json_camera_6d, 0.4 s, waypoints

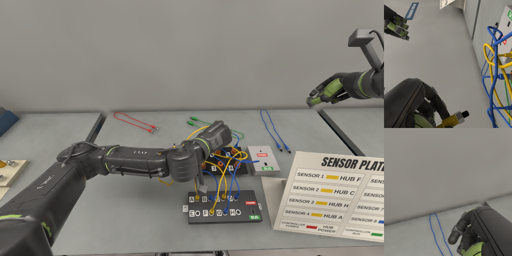R 356 -88 450, -36 37 86, 64 -57 51, 11, tips 18 29 107, 17 66 108, 7 44 74, -10 40 66, -21 39 59. L 83 16 522, 0 -24 97, -95 31 8, 2, tips 18 -34 106, 18 -58 108, 7 -45 62, -10 -43 56, -22 -42 50. Base. Head 0 48. Camera 619, 0 -67 -74
{"right": {"position": [0.356, -0.088, 0.450], "rotation": [-0.679, -0.733, 0.027, 0.639, -0.572, 0.515], "gripper": 0.011, "thumb": [0.018, 0.029, 0.107], "index": [0.017, 0.066, 0.108], "middle": [0.007, 0.044, 0.074], "ring": [-0.010, 0.040, 0.066], "little": [-0.021, 0.039, 0.059]}, "left": {"position": [0.083, 0.016, 0.522], "rotation": [0.319, 0.921, 0.225, -0.948, 0.308, 0.080], "gripper": 0.002, "thumb": [0.018, -0.034, 0.106], "index": [0.018, -0.058, 0.108], "middle": [0.007, -0.045, 0.062], "ring": [-0.010, -0.043, 0.056], "little": [-0.022, -0.042, 0.050]}, "base": [0.000, 0.000, 0.000], "head": [0.000, 0.839]}

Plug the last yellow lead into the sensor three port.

{"right": {"position": [0.355, -0.088, 0.450], "rotation": [-0.680, -0.733, 0.027, 0.638, -0.573, 0.514], "gripper": 0.011, "thumb": [0.018, 0.029, 0.107], "index": [0.018, 0.066, 0.107], "middle": [0.007, 0.044, 0.074], "ring": [-0.010, 0.040, 0.065], "little": [-0.021, 0.039, 0.059]}, "left": {"position": [0.126, 0.025, 0.515], "rotation": [0.059, 0.935, 0.349, -0.995, 0.028, 0.095], "gripper": 0.001, "thumb": [0.018, -0.039, 0.103], "index": [0.019, -0.052, 0.104], "middle": [0.007, -0.045, 0.063], "ring": [-0.010, -0.042, 0.056], "little": [-0.022, -0.042, 0.051]}, "base": [0.000, 0.000, 0.000], "head": [-0.001, 0.837]}
